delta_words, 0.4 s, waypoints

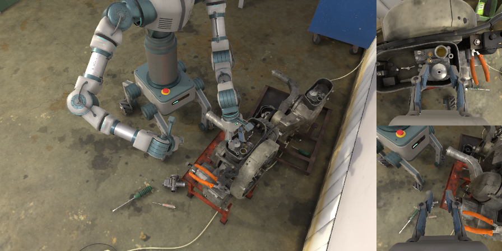R -46 1052 679, 27 73 63, 95 -11 -28, 29. L 207 1036 656, 26 92 -31, -78 1 -62, 47. Base. Camera 1575, 0 81 58, 100 0 0

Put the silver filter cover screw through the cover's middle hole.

R right 0 L left 1 up 26 B500500500
